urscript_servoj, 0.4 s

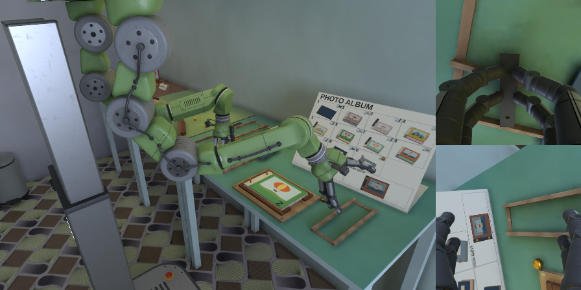R joints 34 -21 46 83 158 76 -42, 507 -488 111, 56 -39 -73, -77 9 -63, 126, tips 18 -73 147, 18 74 147, -18 74 147, -18 -74 147. L joints -24 -12 47 66 136 126 -3, 448 35 26, 0 -1 -100, 95 30 0, 9, tips 18 12 145, 18 -13 145, -18 -13 146, -18 14 146. Torso joints 788. Base. Camera -175 -826 611, 50 73 -46, 81 -59 -5
servoj([0.5917, -0.3727, 0.8034, 1.4400, 2.7582, 1.3232, -0.7257]) # right
rq_move(0) # right
set_thumb([0.018, -0.073, 0.147]) # right
set_index([0.018, 0.074, 0.147]) # right
set_middle([-0.018, 0.074, 0.147]) # right
set_ring([-0.018, -0.074, 0.147]) # right
servoj([-0.4130, -0.2030, 0.8246, 1.1436, 2.3749, 2.1911, -0.0495]) # left
rq_move(237) # left
set_thumb([0.018, 0.012, 0.145]) # left
set_index([0.018, -0.013, 0.145]) # left
set_middle([-0.018, -0.013, 0.146]) # left
set_ring([-0.018, 0.014, 0.146]) # left
set_torso([0.788])
set_base([0.000, 0.000, 0.0000])

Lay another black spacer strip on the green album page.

servoj([0.5917, -0.3739, 0.8041, 1.4412, 2.7574, 1.3236, -0.7262]) # right
set_middle([-0.018, 0.073, 0.147]) # right
servoj([-0.4135, -0.2186, 0.8714, 1.1491, 2.3344, 2.2537, -0.0799]) # left
rq_move(255) # left
set_thumb([0.018, 0.003, 0.143]) # left
set_index([0.018, 0.001, 0.140]) # left
set_middle([-0.018, 0.001, 0.140]) # left
set_ring([-0.018, -0.001, 0.140]) # left
set_base([0.000, 0.000, 0.0003])
